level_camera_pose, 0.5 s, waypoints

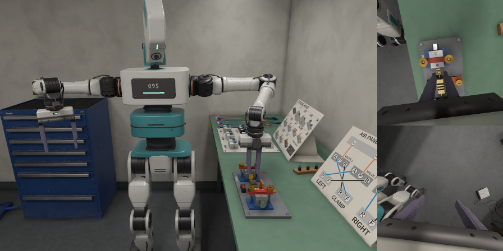R -540 394 1008, 0 100 0, -91 0 -42, 100. L 274 523 1024, 0 100 0, 100 0 0, 24. Base. Camera 602, 0 29 96, 100 2 0
R365598502500600500409500458100 L569631506500600500600500500024 B500500500

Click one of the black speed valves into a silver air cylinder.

L596623518500600500593500536032
